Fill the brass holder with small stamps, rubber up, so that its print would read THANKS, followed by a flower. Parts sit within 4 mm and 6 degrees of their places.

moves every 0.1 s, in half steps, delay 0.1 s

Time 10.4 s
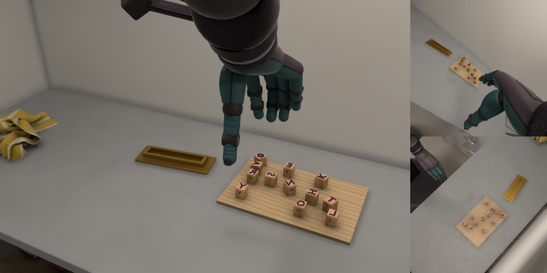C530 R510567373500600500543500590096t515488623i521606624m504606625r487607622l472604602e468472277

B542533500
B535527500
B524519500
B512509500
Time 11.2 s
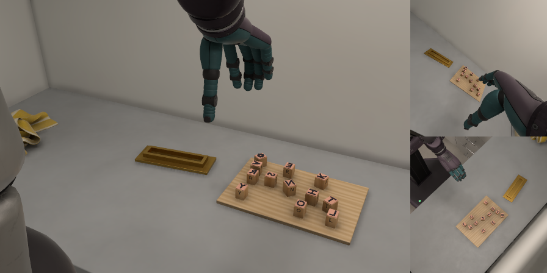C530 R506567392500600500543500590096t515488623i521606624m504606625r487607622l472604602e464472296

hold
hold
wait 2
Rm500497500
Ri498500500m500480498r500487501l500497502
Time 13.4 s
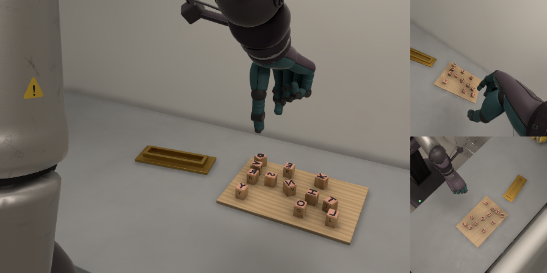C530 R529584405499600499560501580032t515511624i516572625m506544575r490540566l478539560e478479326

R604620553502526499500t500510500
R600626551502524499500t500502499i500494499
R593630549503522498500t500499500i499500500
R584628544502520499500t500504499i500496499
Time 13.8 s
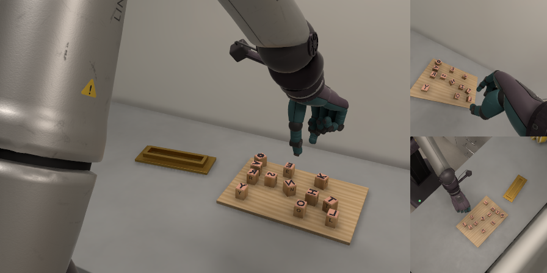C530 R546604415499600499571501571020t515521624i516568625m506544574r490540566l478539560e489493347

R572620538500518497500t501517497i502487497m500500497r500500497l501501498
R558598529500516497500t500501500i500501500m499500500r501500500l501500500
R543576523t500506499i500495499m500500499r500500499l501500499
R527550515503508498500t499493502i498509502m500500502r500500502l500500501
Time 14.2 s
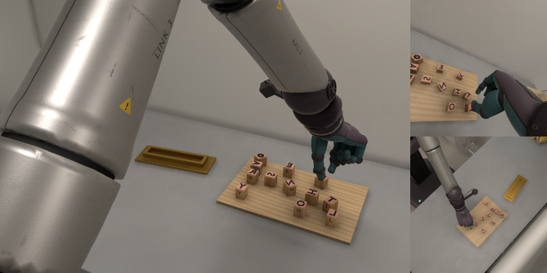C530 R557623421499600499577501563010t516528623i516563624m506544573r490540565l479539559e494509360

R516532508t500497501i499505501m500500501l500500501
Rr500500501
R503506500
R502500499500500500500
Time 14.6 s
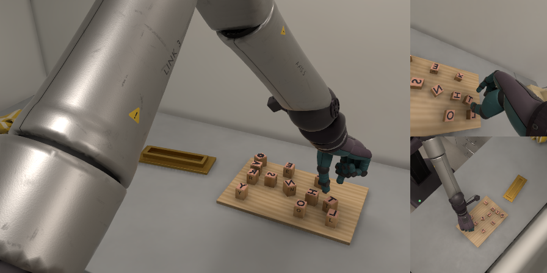C530 R560629423500600500579500561017t515524624i515569625m506544575r490540566l479539560e495513363

hold
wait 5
R500496497
hold
hold
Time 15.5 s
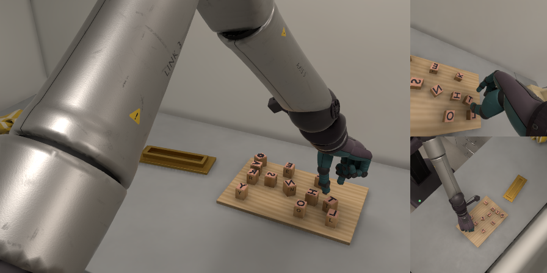C530 R560629423500600500579500561018t515524624i515569625m506544575r490540566l479539560e495512363

hold
R499514496
R498528497
R498544497
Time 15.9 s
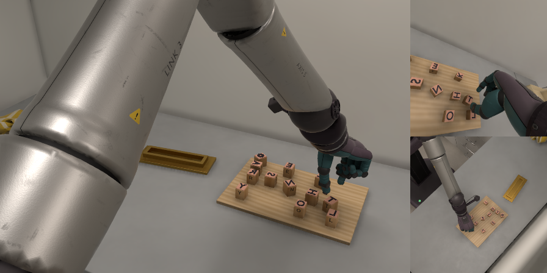C530 R560631422500600500579500561018t515524624i515569625m506544575r490540566l479539560e496514363

R499548498t500505500i500496500
R499542498
R500532497i500496500
Rt500504500i500496500
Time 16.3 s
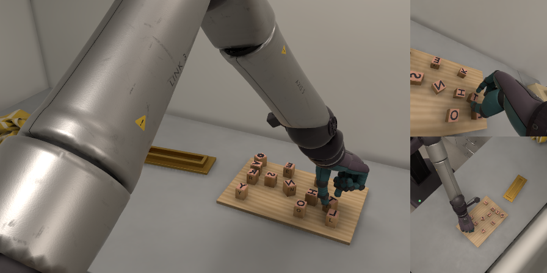C530 R560638423500600500579500561011t515528624i515566625m506544574r490540566l479539560e497518366

Rt500503500i500496500
Rt500501500i499500500
Rt500503499i500496499m500500499r500500499l500500499
Rt500507498i501492498m500500497r500500497l500500497
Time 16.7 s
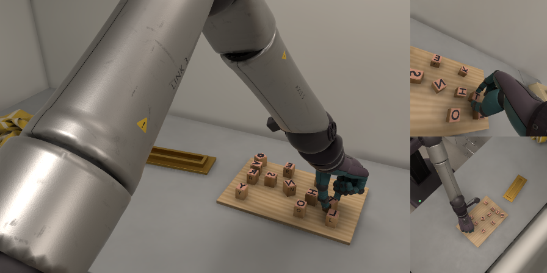C530 R560639422500600500579500561010t515529624i515565625m506544574r490540566l479539560e497519366

Rl501500497
R499488498t500508498i501491498m500500497r500500497
R499470498m500500497r500500497l501501497
R488446507502498499500m500500497
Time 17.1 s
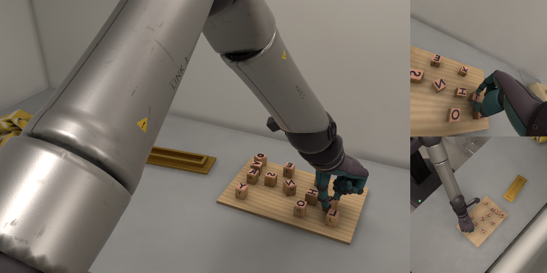C530 R560637422500600500579500561009t515530624i515563625m506544571r490540562l479539556e497518366

R469426519502492499500m500500497r500500497
R441422541503486498500m500500497r500500497l500500498
R412434560502478496500
R389454575504474495500m500500497r500501497l500500498
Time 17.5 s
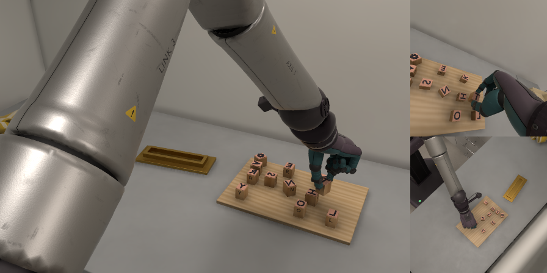C530 R553626428501600501575498566009t515530624i515563625m506544567r490540559l479540553e490510363

R378470584504472495500
R375480586506470495500m500500497l500501498
R375488586506470495500
R375494586508470497500m500501498r499501499
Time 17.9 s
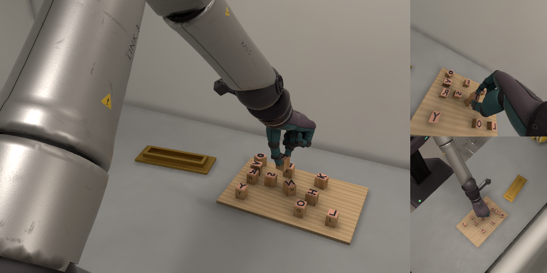C530 R533622442504600504563494578009t515530624i515563625m506544564r490541557l478541551e479509366

R373500588508470497500
R375508586506470498500
R375516584508470497500r500502499l500501500
R383524580506472498500
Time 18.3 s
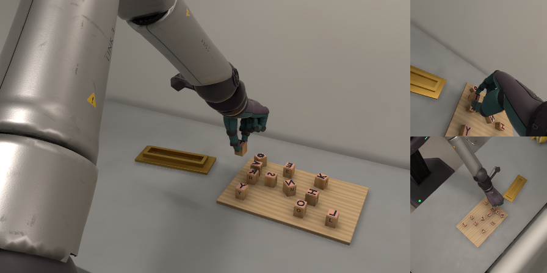C530 R512623456505600508549490587009t515530624i515563625m506545563r490542556l478541551e470513370

R394532572506474498500
R412532560506478498500
R433530544506484498500
R455520530504490499500
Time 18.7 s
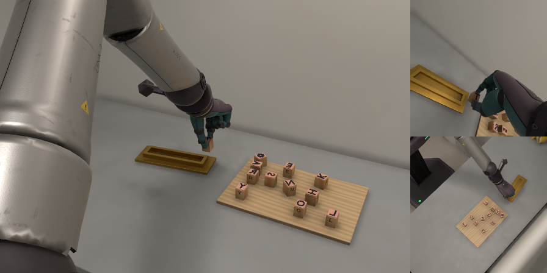C530 R496628467505599512537487592009t515530624i515563625m506545563r490543556l478542551e464520374

R472514516503494500500
R486506508
hold
hold
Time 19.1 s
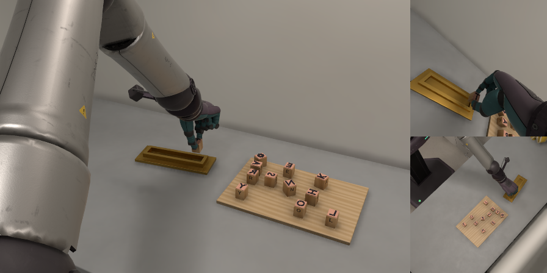C530 R492631470504599513534486593009t515530624i515563625m506545563r490543556l478542551e463522375

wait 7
R502498496
hold
hold
hold
R503512498498500501500
R506526498498500504500
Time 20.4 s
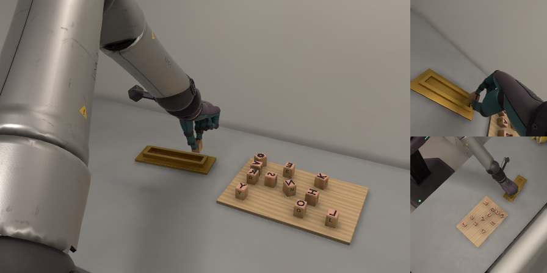C530 R492631470504599513534486593009t515530624i515563625m506545563r490543556l478542551e463522375

R506534498
R505532496
R500522493501500502500
R498512491500500500500
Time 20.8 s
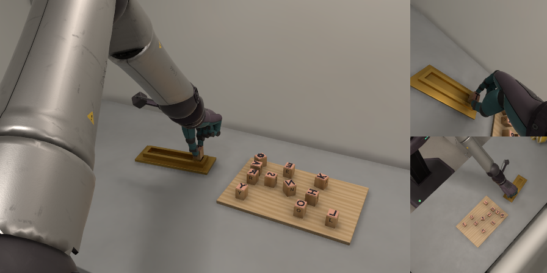C530 R493636470503599512535488593009t515530624i515563625m506545563r490543556l478542551e465526377

R499508496489500499500
R501510502479500496500
R503510508475502497500
R506508505477502500500
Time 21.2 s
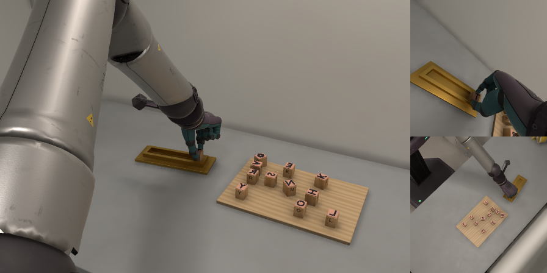C530 R493638470504600504535495594009t515530624i515564625m506545563r490543556l478542551e464528378

R507504502486500505500
R509502498496500511500
hold
hold
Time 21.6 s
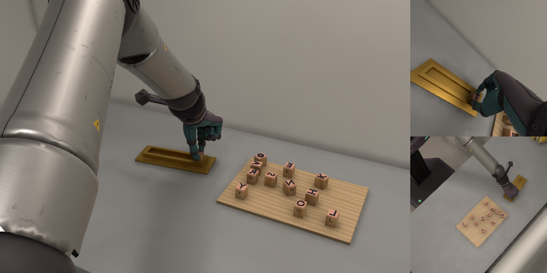C530 R493639470500600498535502594009t515530624i515563625m506545563r490543556l478542551e469530378

hold
hold
Rt501506499i501494499
R503502498t500502500i500498500
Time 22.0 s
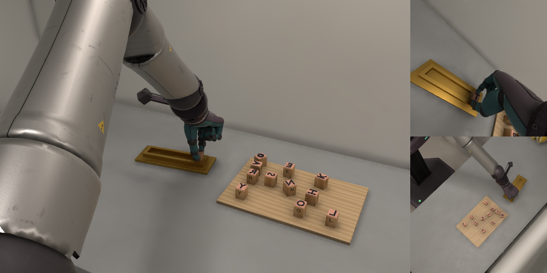C530 R493639470499600498535502594010t516530624i515563625m506545563r490543556l478542551e470529378

Rt500499500i500501500
Rt500497500i500503500
Rt500495500i500505500
hold
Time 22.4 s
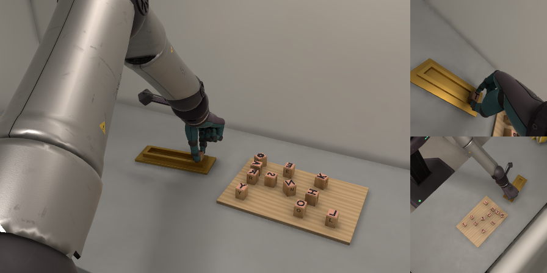C530 R494639470499600498535502594014t516526624i515566626m506545563r490543556l478542551e470530378

Rt500498500i500504500m500500502r500499502l500499501
Rm500499507r500496504l501498505
R500498497m500498508r500499505l500499503
Rm500499508r500499503l501499506
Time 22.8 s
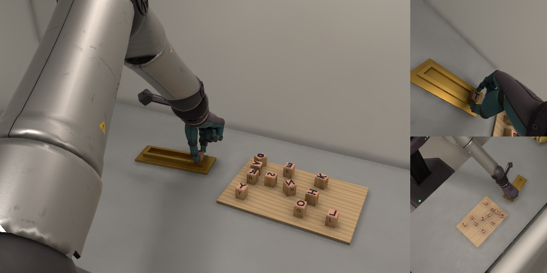C530 R494639470499600498535502594018t516524624i515570626m506544569r490540559l478540554e470530378

Rr500501504l501499504
hold
R500496497m500500502r500501503l500499502
R500494497r500500502
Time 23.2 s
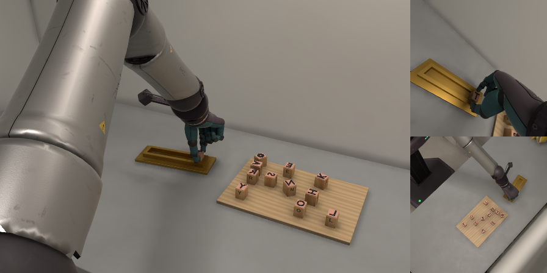C530 R494639470499600498535502594018t516524624i515570626m506543573r490541563l479539558e470530378

R500488497l500500501
R504472495501498502500r500499501
R510454490501494502500r500499501
R535440473500478500500
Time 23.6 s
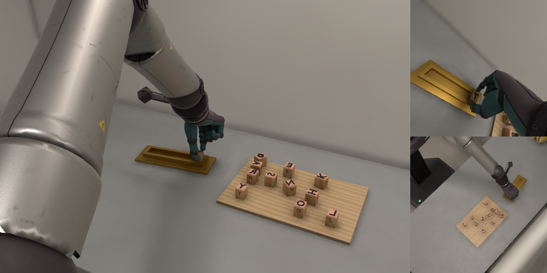C530 R494636470499600499534502594018t516524624i515570626m506543574r490541565l478539559e471527377

R561432455500460500500r500499501
R590440436500442500500r500500501
R605450424500430500500e725484395
R616464418503422500500e726522381
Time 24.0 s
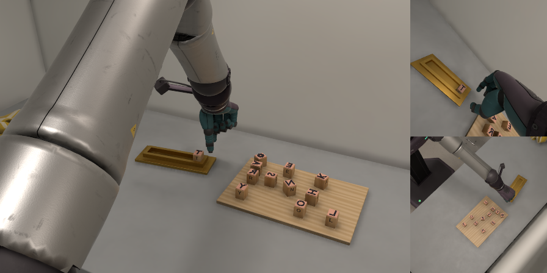C530 R504628463500600498513502599018t516524624i515570626m506543574r490540566l479539559e488520370

R621472414503418500500
R625482414504416502500
R627490412504416502500
R627500412502416503500
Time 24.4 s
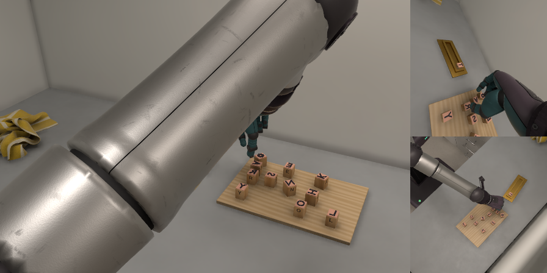C530 R523624450501600499468502595018t516524624i515570626m506543574r490540566l479539559e521524352

R623508410501418502500
R613518418501424502500
R601522425501432502500
R579524439500446503500
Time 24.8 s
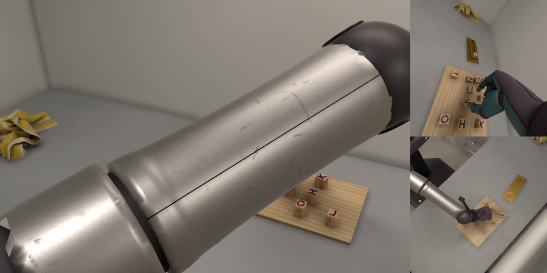C530 R542625437501600500430500572018t516524624i515570626m506543574r490540566l479539559e536540342

R557520453498460501500
R535514470498474501500
R521508481498484501500
R510504490
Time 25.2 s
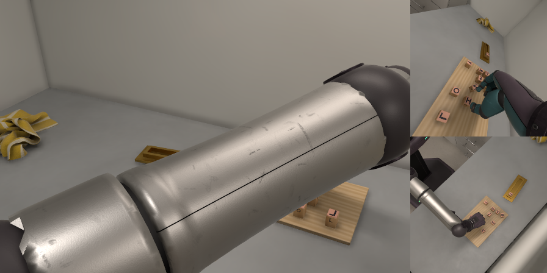C530 R553629430500600501416499554018t516524624i515570626m506543574r490540566l479539559e537551344

hold
hold
hold
hold
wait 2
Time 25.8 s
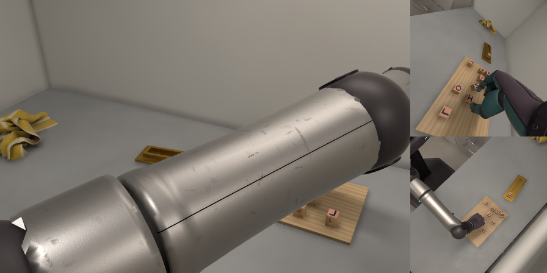C530 R553629429499600500415500552018t516524624i515570626m506543574r490540566l479539559e536552345

hold
hold
R496500498
R494500499
hold
hold
R499498498
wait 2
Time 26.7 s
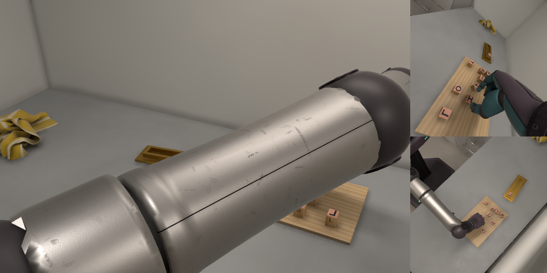C530 R553629429499600500415500552018t516524624i515570626m506543574r490540566l479539559e536552345

R499512498
R496528498500500497500
R496544498
R496548498t500505500i500494500
R499540498
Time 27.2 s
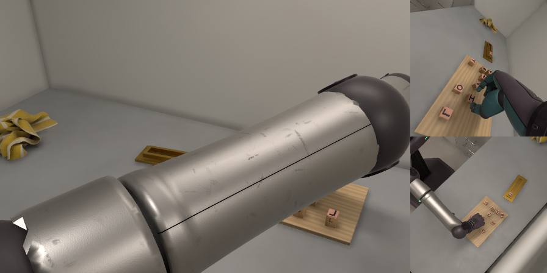C530 R553633429500600500415500552018t516524624i515570626m506543574r490540566l479539559e536554345

R499530498t499505500i500494500
Rt499505500i500494500
R499506498
Rt500503499i500495498r500500499
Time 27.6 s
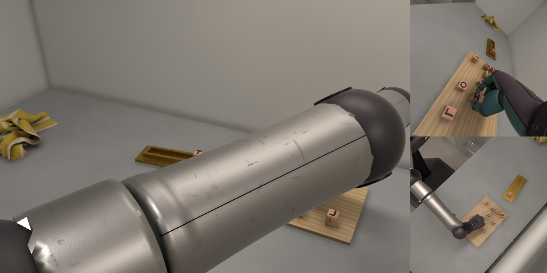C530 R552639429501600500415500552010t515529625i515565626m506543574r490540566l479539559e536558346

Rt501507498i501491497m500500497r500500497l500500498
Rt501508497i501490497l501500497
Rt501510497m500500497r500500497
R500488497m500500497r500500497l501501497
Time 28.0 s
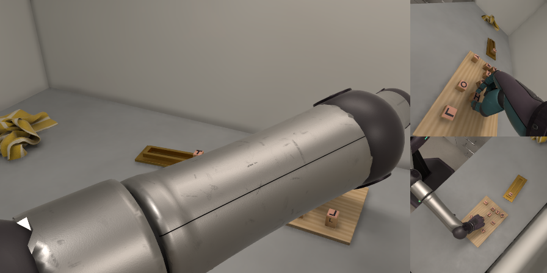C530 R552639429501600500415500552009t515529624i515563626m507543572r490540564l479539557e536558346

R499470498m500500497r500500497
R488444504501506502500t501509498m500500497r500500497l500500498
R468424517501518502500m500500497r500500497l500500498
R440420536502534503500
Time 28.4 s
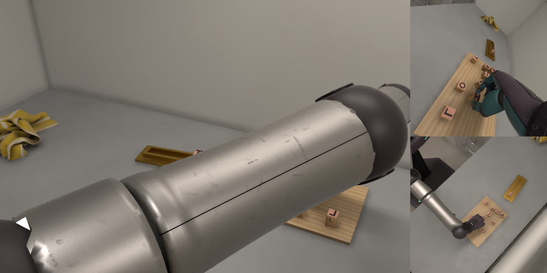C530 R552635429500600500415500553009t515530624i515563626m507544569r490540561l479540555e536555345

R413434554504552505500m500500497r500501497l500501498
R394454566505564506500
R385470574506570505500m500500497l500501498
R379480576508572504500
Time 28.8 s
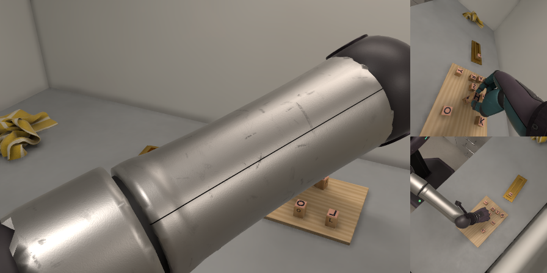C530 R538624439498600502434498575009t515530624i515563626m507544565r490541557l479541552e535537341

R377488577508572504500m500501498r499501499l500501499
R377494577510574503500
R377500577508574501500
R381506574508572501500r500502499
